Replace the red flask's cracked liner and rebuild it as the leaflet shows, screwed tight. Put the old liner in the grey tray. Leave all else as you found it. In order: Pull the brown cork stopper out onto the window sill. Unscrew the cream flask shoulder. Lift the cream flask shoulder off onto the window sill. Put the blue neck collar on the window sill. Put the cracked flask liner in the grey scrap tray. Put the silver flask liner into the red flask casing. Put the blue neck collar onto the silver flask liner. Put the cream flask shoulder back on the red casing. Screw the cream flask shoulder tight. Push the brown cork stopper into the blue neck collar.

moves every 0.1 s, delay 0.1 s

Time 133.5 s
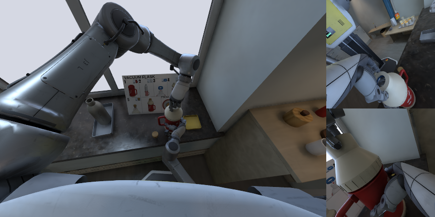C554 R513667348465544583592501538094t509494633i526605636m507604636r490602632e551645223 L512628350500600500543500590035t513486634i516417635m507452568r489454561e463533339 E503554

Rt484540499 Lt500489499i501510499
Rt484540499 Lt500501500i500499500e497506501
Rt484540499r501494501 L500500498500499500500
Rt484540499 L500500498500497500500e495509502
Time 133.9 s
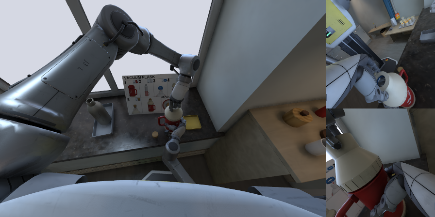C554 R513668349465544583592501539094t509494633i526605636m507604636r490602632e551645223 L512628350500600500543500590037t512487634i517416635m507452568r489454561e462535339 E503554

Rt484540499 L500499499500495500500t500500499i500499500e495507502
Rt484540499r500495501 L499499499500492500500t500501500i500498500e493505502
Rt484540499 L500499498500484500500t499505500i500492500m500501502r500501502
Rt484540499r500496500 L500499498500475500500t499507500i500491500m500501506r500501506
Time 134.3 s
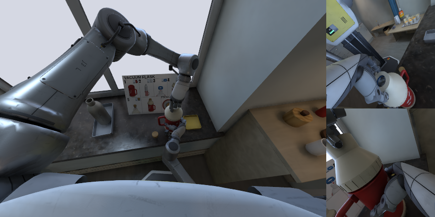C554 R513667349465544583592501539094t509494633i526605636m507604636r490602633e551645223 L512628349500600500536500593039t512489633i516414635m507452568r489454561e460536340 E503554

Rt484540499 L499499499500465500500t499505500m500502508r500501506
Rt484540499 L499499499500455499500t500501500m500501508r500501506
Rt484540499r500495501 L500499499500450499500t500498500m500500506r500501505
Rt484540499 L500499499500449499500r500501504e455493501
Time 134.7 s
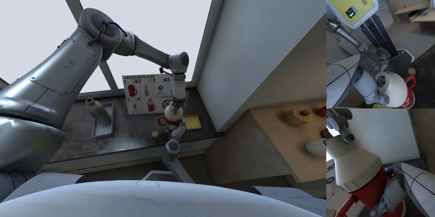C554 R513667348465544583592501539094t509494634i526605636m507604636r490603632e551645223 L512628349499600500475499597048t511494634i516406635m507454577r489456568e442536342 E503554

Rt484540499 L501499499500449499500m500499502
Rt484540499r500496500 L501499499500449498500
Rt484540498 L500499500501450498500m500500501
Rt484540498 L500498500501449499500
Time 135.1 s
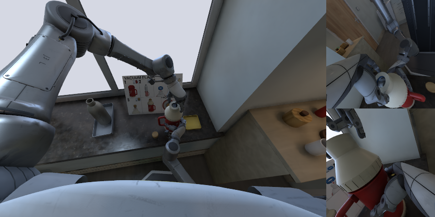C554 R513668349465544583592501539094t509494634i526605636m507604636r490603633e551645223 L513629349499600500420499560047t512493634i516406635m507453580r489456571e428533341 E503554

Rt484540499r501495501 L501498500500449499500
Rt484540499 L501498500501449499500
Rt484540499 L501499500501450499500
Rt484540499r500496500 L501499500501449499500e530474495
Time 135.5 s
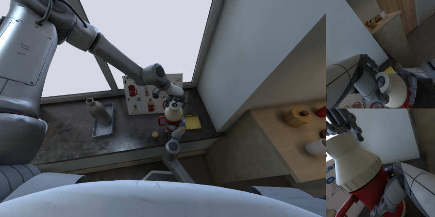C554 R514668349465544583592501539094t509494633i526606636m507604636r490603633e551645223 L513629350499600499401499487047t512493634i516406635m507453580r489456571e425521338 E503554

Rt484540499 L500499500501449500500e532484497
Rt484540499 L498499500502449501500e526499501
Rt484540499r500495501 L497499500502449502500e522513505
Rt484540499 L497501499501450502500e532511503
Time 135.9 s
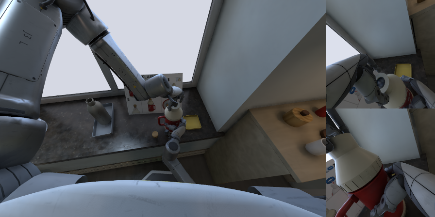C554 R513667349465544583592501539094t509494633i526606636m507604636r490603632e551645223 L514628351502600499438500421047t512493634i517406635m507453580r489456571e436514338 E503554

Rt484540499 L498501499501449502500e535514503
Rt484540499r500496500 L499499499501449502500
Rt484540499 L498499498501450502500
Rt484540499 L499500498501451502500
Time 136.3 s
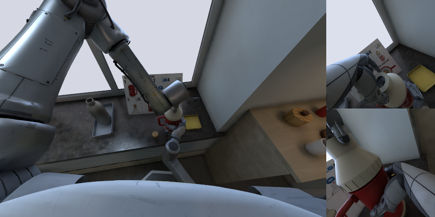C554 R513667349465544583592501539094t509494633i526605636m507604636r490603633e551645223 L512628351502600499511499401047t512493634i517406635m507453580r489456571e448520339 E503554

Rt484540499r500495500 L499499497501458502500
Rt484540499 L500499497500469502500e522507497
Rt484540499 L500499498500482502500
Rt484540499r500494501 L500499499
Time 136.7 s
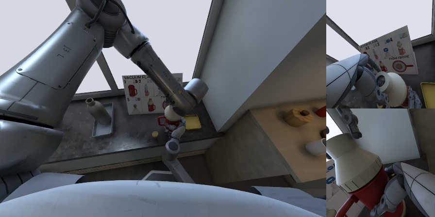C554 R513667349465544583592501539094t509494633i526605636m507604636r490602632e550645223 L512628351501600500567499426047t512493634i516406635m507453580r489456571e459524338 E503554

Rt484540499
Rt484540499
Rt484540499r501495500 L499499499500500500500t500499500i500501500
Rt484540499r501496500 Lt501496500i500505500
Rt484540499m500483499 L500499499t501495500
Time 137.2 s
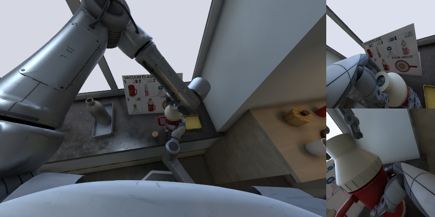C554 R513667349465544583592501539094t509494633i526605636m507604636r490602632e551645223 L512628351500600500571500429046t512492634i517406635m507453580r489456571e460525338 E503554

Rt484540499r500495501 Lt501495500i500505500
Rt484540499 Lt501496500i500505500
Rt484540499 Lt501496500i500505500
Rt484540499r500496500 Li500505500
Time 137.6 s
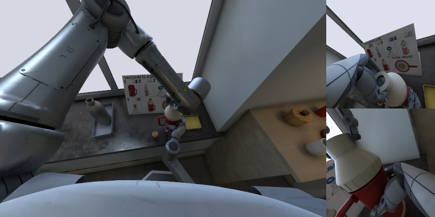C554 R513667349465544583592501539094t509494633i526605636m508604636r490602633e551645223 L512628351500600500571500429038t512487634i517413635m507453580r489456571e460525338 E503554

Rt484540499 Lt500502500i500505500
Rt484540499 Lt500489500i501512499m500500499
Rt484540499r500495501 Lt502472495i503528494m500500497r500500497
Rt484540499 Lt504456488i505541486m500500496
Rt484540499 L500499499500505500500t504457488i505541486r500500497
Rt484540499r500496500 L500499499500511500500t504456486i505543484m500500497r500500497
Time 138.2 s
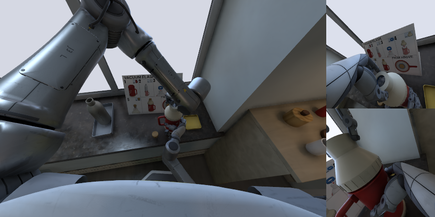C554 R513667349465544583592501539094t509494633i526605636m508604636r490602633e551645223 L512628351500600500571500429034t513485634i517417635m507453578r489456569e460525338 E503554

Rt484540499 L500499500501520500500t504456486m500500497r500500497
Rt485540499 L501500500501529499500t504457487m500500497r500500497
Rt484540499r501495501 L501500500500538499500t504457487i500544484m500500497r500499497e475492503
Rt484540499 L501500500500545500500t505457487m500500497r500499497
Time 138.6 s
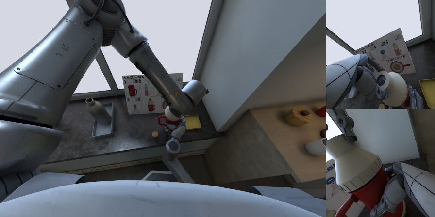C554 R514667349465544583592501538094t509495633i526606636m508604636r490603632e550645224 L512628351500600500541500409033t513484634i522417636m507453573r489456565e453522339 E503554

Rt484539499 L501500499500549500500t505457486m500500497r500499497e464494502
Rt485539499r500496500 L501500499500550499500t505456486i503543484m500500497
Rt485539499 L501500498500550498500t506456486m500499497r500499498e454499501
Rt485539499 L500500498499550498500t506456486
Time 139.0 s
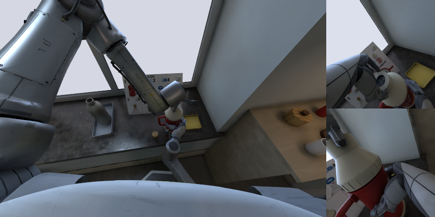C554 R514667349465544583592501538094t509495633i526606636m508604636r490603633e551645223 L513628351499600500478500402033t513484634i518417635m507453570r489455562e442520340 E503554

Rt485539499r500495501 L500500498499550499500t506456486r499498499e461502498
Rt485539499 L500500499500549499500t506456486m500499499
Rt485539499 L501500498499549499500t506456486
Rt485539499r501496500 L501500498499549499500t506456486
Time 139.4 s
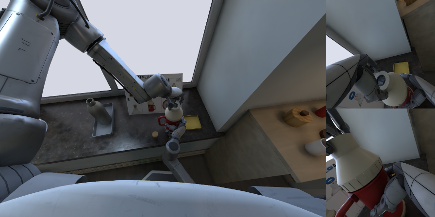C554 R514668349465544583592501538094t509495633i526606636m508604636r490603633e551645223 L513629350499600501417500444034t513484634i520417636m507452568r489453560e427520339 E503554

Rt485539499 L501500498499550499500t507456486
Rt485539499 L500500498499550499500t507456486
Rt485539499r500495501 L500500498498549500500t507456486e516514505
Rt485539499 L500500498498549500500t507456486
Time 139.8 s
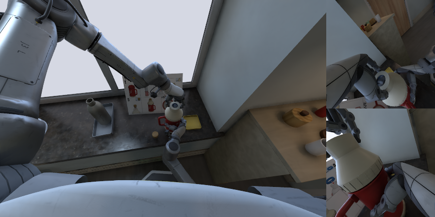C554 R514668349465544583592501538094t509495633i526606636m508604636r490603632e551645223 L513629350500600502401499516034t513484634i520417636m507451567r488453560e426522339 E503554

Rt485539499 L500500498499549500500
Rt485540499r500496500 L500500498499549501500
Rt485540499 L500500498499545501500
Rt485540499 L501500498499539501500
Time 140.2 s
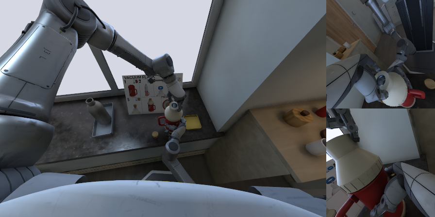C554 R513667348465544583592500539094t509495633i526606636m508604636r490603633e551645223 L512628350501600501446499584034t513484634i520417636m507451567r488453560e441529341 E503554

Rt485540499r500495501 L500500498499532501500
Rt485540499 L500500498499525501500
Rt485540499 L500500498499519501500
Rt485540499r500496500 L500500498500516501500
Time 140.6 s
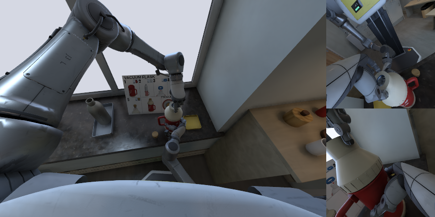C554 R513667348466544583592500538094t509495633i526606636m508604636r490603633e550645223 L512629350501600500483500599034t513484634i519417635m507451567r488453560e450531341 E503554

Rt485540499 L500500498500513501500
Rt485540499 L500500498499511501500
Rt485540499r500495501 L500499498499510501500e514500497
Rt485540499 L500500498500510500500
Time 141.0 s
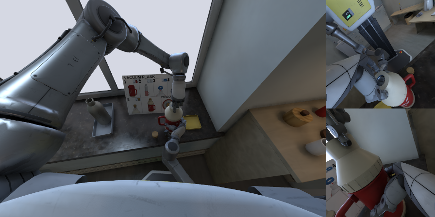C554 R513667348467544583593500537094t509495633i526606636m507604636r490603632e550645223 L512629350500600500501500600034t513483634i516416635m507451567r488453560e455532340 E503554

Rt485540499 L500500497500508500500
Rt485539499 L500499497
Rt485539499
Rt485540499
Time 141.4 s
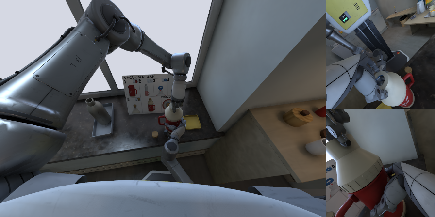C554 R514667348468544584593500536094t509495633i525606636m507604636r489603633e549645223 L512628350500600501507499600034t513483634i515415635m507451567r488453560e457531340 E503554

Rt485540499 Lt507464491i506540489
Rt485540499 Lt503484498i502517498
Rt485540499 Lt500501500i500499500
Rt485540499 L500499497499503500500
Rt485540499r501496500 Li501499500
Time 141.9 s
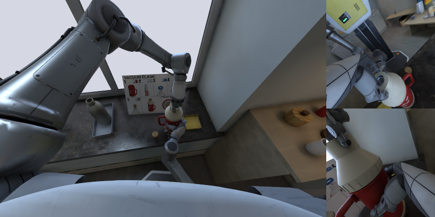C554 R514667348467544583593501537094t509494633i526606636m507604636r489603633e550645223 L512628350500600500508500600037t513486634i515414635m507451567r488453560e457531340 E503554

Rt485540499 L502499498500500500500t500499500i500499500
Rt485540499 Lt500500499i500497500
Rt485540499r500495500 Lt499504500i500494500m500501503r500501502
Rt485540499 L501497498500499500500t499507500i501491500m500502507r501503506
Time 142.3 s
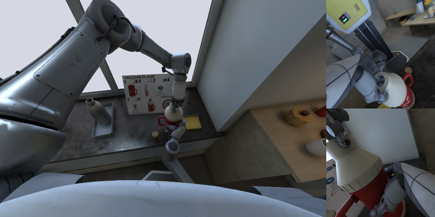C554 R513667348466544583592501538094t509494633i526606636m508604636r490603632e550645223 L512628349500600500508500600041t512489633i515410635m507451568r488453561e457531340 E503554

R500499500t485540499 L500488499t498510500i501490500m500502508r501503507
Rt485540499r500494501 L500478499t499510500i501490500m500501508r501502507
Rt485540499 L500466498500498500500t499505500m500500506r500501505
Rt485540499 L499459496499494500500i500498500r500500504
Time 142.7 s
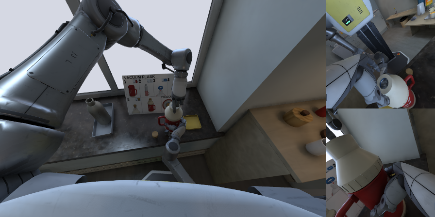C554 R513667348465544583592501539094t509494633i526606636m508604636r490603632e551645223 L512622349499600500507500600056t511499634i516399635m507453577r490456568e456527339 E503554

Rt485540499r501495500 L497470491497482502500t500499500i500501500
Rt485540499 L497489485495470504500i500502500m500500501
Rt485540499 L496503482495464505500e473496502
Rt485540499 L496509481495462505500e470497501
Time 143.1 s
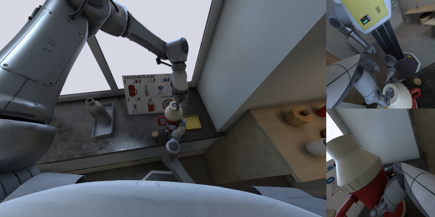C554 R514667349465544583592501539094t509494633i526606636m508604636r490603632e551645223 L511613343495600494467504594056t511498634i516400635m507453580r489456571e445518339 E503554

Rt485540499r500494501 L496512481495462504500e468500501
Rt485540499 L495513481494462504500e467501500
Rt485540499 L494512482495462504500
Rt485540499r500495501 L494513482495462504500
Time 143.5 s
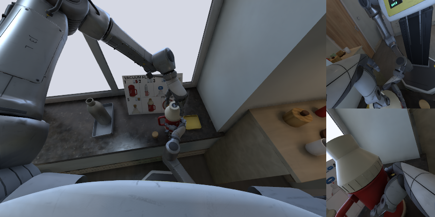C554 R514668349465544583592501539094t509494633i526606636m508604636r490603632e551645223 L509618336493599485426505567055t511498634i516400635m507453580r489456571e436517338 E503554

Rt485540499 L493513483495462503500
Rt485540499 L492513485495462503500
Rt485540499r500496500 L490513487495462502500
Rt485540499 L487513490495462500500
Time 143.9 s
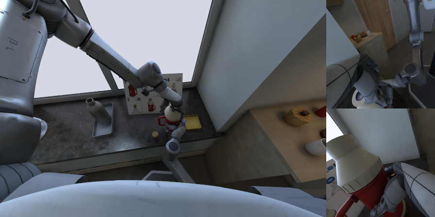C554 R514668349465544583592501539094t509495633i526606636m508604636r490603633e551645223 L507623329499597475401503515055t511498634i516400635m507453580r489456571e421518337 E503554

Rt485540499 L484513493495462498500
Rt485540499r500495501 L482514496495461497500
Rt485540499 L481514499495462496500
Rt485539499 L479514501495462495500e445561472
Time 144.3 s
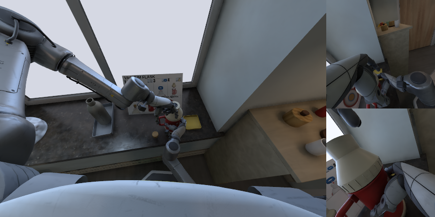C554 R514668349465544583592501539094t509495633i526606636m508604636r490603632e551645223 L501628327518594471409505459055t511498634i516400635m507453580r489456571e398533333 E503554

Rt485539499r501496500 L478514501496462495500
Rt485540499 L479514501496462495500
Rt486540499 L479514501496462494500e472557467
Rt486539499r500495501 L479515501496461494500e480552470
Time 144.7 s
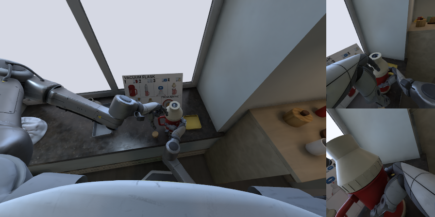C554 R514667349465544583592501539094t509495633i526606636m508604636r490603632e551645223 L491634329541590483452505412055t511498634i516400635m507453580r489456571e375563316 E503554

Rt486539499 L480520501496461495500e490554473
Rt486539499 L481527501496463495500e498554475
Rt486539499r500496500 L486538500497470496500e504553477
Rt486540499 L491548500498479497500e508548479
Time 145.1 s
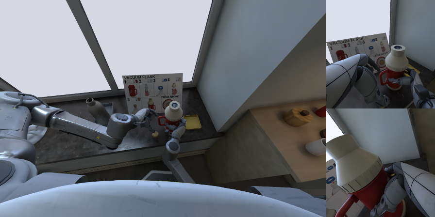C554 R514667349465544583592501539094t509495633i526606636m508604636r490603633e551645224 L484646331552585502503501400055t511498634i516400635m507453580r489456571e373585306 E503554

Rt486540499 L495552499500489499500e509539482
Rt486539499r500495500 L498550498500496500500e509530486
Rt486539499 L500541498e508522489
Rt486539499 L500531499e506516492
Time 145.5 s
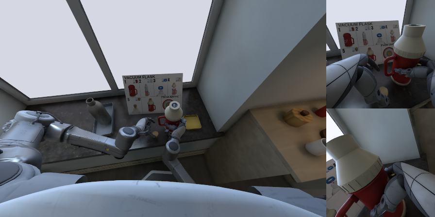C554 R514667349465544583592501539094t509495633i526606636m508604636r490603632e551645224 L482665331553585506513500401055t511498634i516400635m507453580r489456571e376596300 E503554

Rt486540499m499483499 L500519499e504510496
Rt486540499r500494501 L501509499e503505498
Rt486539499 L501502499e502502500
Rt486539499
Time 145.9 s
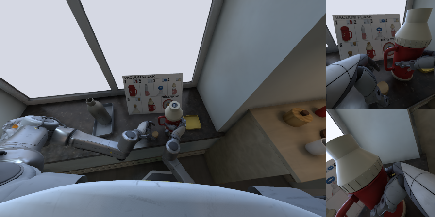C554 R514667349465544583592501539094t509494633i526606636m507604636r490603632e551645224 L482672331553585507513500401055t511498634i516400635m507453580r489456571e377601298 E503554

Rt486540499i499488502r501495500
Rt486540499
Rt486540499
Rt486539499
Rt486539499r500494501
Rt486539499 L501499500
Rt486539499
Rt486540499r500495501
Rt486540499
Rt486540499
Rt486539499r501496500 L501502499t500497500i500504500
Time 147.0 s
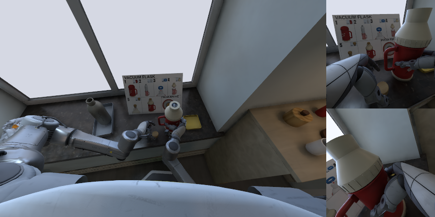C554 R514667349465544583592500539094t509495633i526606636m507604636r490603633e551645224 L482672331553585507513500401055t511498634i516400635m507453580r489456571e377601298 E503554

Rt486539499 L501510499t501493500i500506500
Rt486539499 L500517499t501495500i500506500
Rt486539499 L500518498t501495500i500506500e505509496
Rt486539499r500495501 L501514498t501495500i500505500e505506498
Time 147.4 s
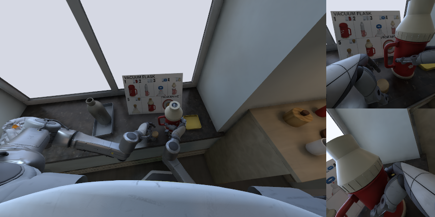C554 R514667349465544583592501539094t509495633i526606636m507604636r490603632e551645224 L482678331553585506513500401047t511493634i516406635m507453580r489456571e378603297 E503554

Rt486539499 L501507499t500492500i500508500
Rt486539499 Lt500500501i500501500
Rt486540499r500496500 Lt500499500i500499500
Rt486539499 Li500498500
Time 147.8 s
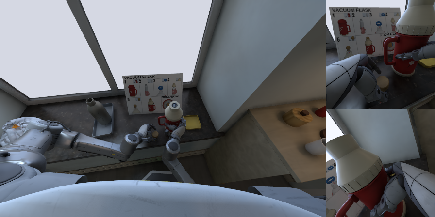C554 R514667349465544583592500539094t509495633i526606636m507604636r490603632e551645224 L483681331553585507513500401040t512488634i516410635m507453580r489456571e380605296 E503554

Rt486539499 L500499500t500499500i500504500
Rt486539499r500495501 Lt500498500i500505500
Rt486539499 Lt500497500i500505500
Rt486539499 Li500505500
Rt486540499r501496500 Li500505500
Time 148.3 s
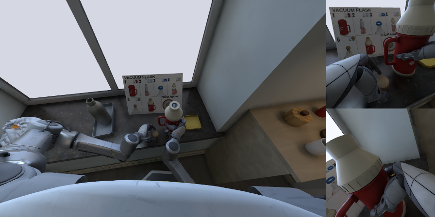C554 R514667349465544583592500539094t509494633i526606636m507604636r490603633e551645224 L482681331553585507513500401036t513486634i516415635m507453580r489456571e379605296 E503554

Rt486540499 Lt500498500i500505500
Rt486540499 L501499499t500498500i500505500
Rt486539499 Lt500497500i500505500
Rt486539499r500495501 Lt501496500i500505500
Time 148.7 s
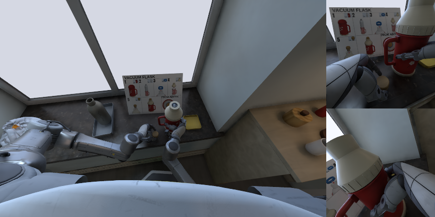C554 R514667349465544583592501539094t509495633i526606636m507604636r490603632e551645224 L483681331553585507513500401030t513484634i516422635m507453580r489456571e379605296 E503554

Rt486539499 Lt501496500i500505500
Rt486539499 Lt501496500i500505500
Rt486540499r500496500 Lt501496500i500502500
Rt486540499 Li500504499
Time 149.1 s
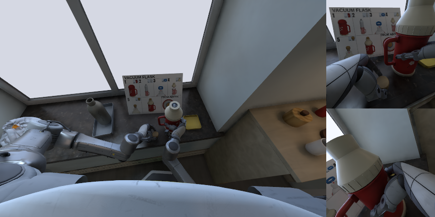C554 R514667349465544583592500539094t509494633i526606636m507604636r490603633e551645224 L483681331553585507513500401025t513480634i516425636m507453580r489456571e379605296 E503554

Rt486540499 Lt500491499i501509498m500500497r500500497
Rt486539499r500495501 Lt501486497i502515496
Rt486539499 Lt501486497m500500496r500500497
Rt486539499 Lt501484497i502515496m500500497r500500497
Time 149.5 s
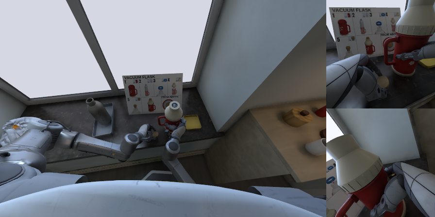C554 R514667349465544583592501539094t509494633i526606636m507604636r490603633e551645224 L483681331553585507513500401023t514479634i517427635m507453577r489456568e379605296 E503554

Rt486540499r501496500 Lt501485497m500500497r500500497
Rt485540499 Lt501485497m500500497r500500497
Rt485540499 Lt501485497m500500497r500500497
Rt485540499 Lt501485498m500500497r500499497
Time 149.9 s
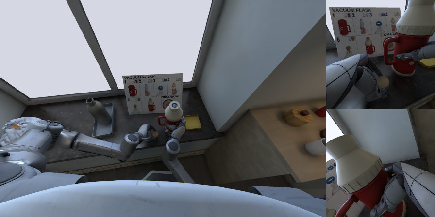C554 R514667349465544583592501539094t509495633i526606636m507604636r490603632e551645224 L483681331553585507513500401023t514479634i517427635m507453573r490456565e379605296 E503554

Rt485539499r500495501 L500495499t501485498m500500497r500499497
Rt485539499 L500484499t501485497m500500497
Rt485540499 L501474500t501485497m500499497r500499498e495488507
Rt485540499r500496500 L501467500t501485497e495484510
